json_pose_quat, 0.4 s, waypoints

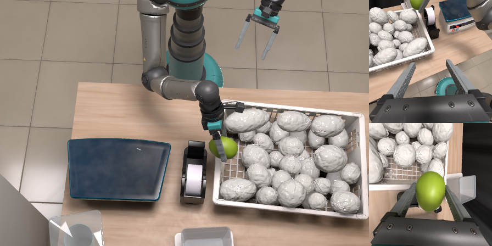R 502 -325 224, 52 -10 -85, 56 -71 43, 69. L 325 -31 275, 21 -64 -74, -90 -43 11, 80. Camera 791 -820 1709, -27 29 -92, 68 73 2
{"right": {"position": [0.502, -0.325, 0.224], "rotation": [0.148, 0.894, 0.352, 0.235], "gripper": 0.069}, "left": {"position": [0.325, -0.031, 0.275], "rotation": [0.235, 0.800, -0.481, 0.273], "gripper": 0.080}}

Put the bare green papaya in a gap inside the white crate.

{"right": {"position": [0.538, -0.272, 0.222], "rotation": [0.128, 0.830, 0.500, 0.209], "gripper": 0.067}}
